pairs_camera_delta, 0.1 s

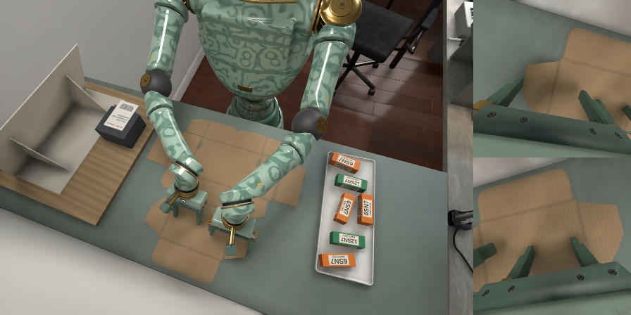R -157 190 805, -11 76 64, -94 -28 17, 70. L -16 240 747, -8 65 76, -94 -29 15, 110. Base. Camera 820, -4 -43 -90

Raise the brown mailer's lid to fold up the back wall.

R: position x=+1 y=+5 z=+9 rotation rx=+0.5 ry=+0.2 rz=-0.6 grip=-1 | L: position x=-17 y=-11 z=-12 rotation rx=+0.9 ry=-2.2 rz=+1.6 | base forward=+0 left=+0 turn_left=+0.0
